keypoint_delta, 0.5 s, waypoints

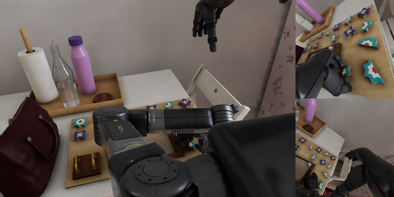R 140 212 571, 0 100 0, -15 0 99, 96, tips 15 -12 123, 21 106 124, 4 106 125, -13 107 122, -28 104 102. L 124 601 554, 0 100 0, 64 0 -77, 16, tips 17 -25 107, 17 -69 108, 6 -44 74, -10 -40 66, -21 -39 60. Base. Camera 621, -3 57 82, 100 6 0

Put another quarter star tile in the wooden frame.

R500500500500500500500499500 L500508500503500497497500504t500500500i500499500m500500499r500500500l500500499
